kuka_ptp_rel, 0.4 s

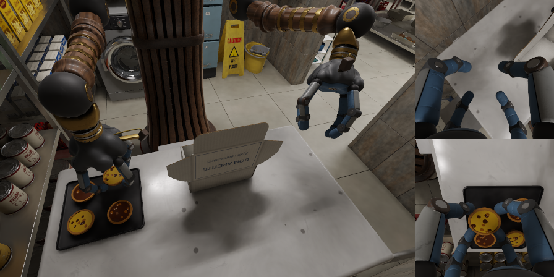R joints 10 17 -10 78 3 -94 44, 667 -261 73, 1 0 -100, 73 -69 0, 62, tips 0 -41 178, 40 0 178, 0 40 178, -40 0 179. L joints 15 8 6 97 33 -80 72, 726 312 204, 56 -37 -74, -10 -92 38, 79, tips 0 50 179, 49 0 178, 0 -49 178, -49 0 178. Torso joints 656. Base. Camera 1018 -98 595, -62 20 -76, 25 97 4

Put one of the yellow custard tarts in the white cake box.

R: PTP_REL {A1 -4.48, A2 -2.48, A3 -1.44, A4 9.22, A5 -0.05, A6 -6.71, A7 6.32}
R: GRIP(46.3)
L: GRIP(79.8)
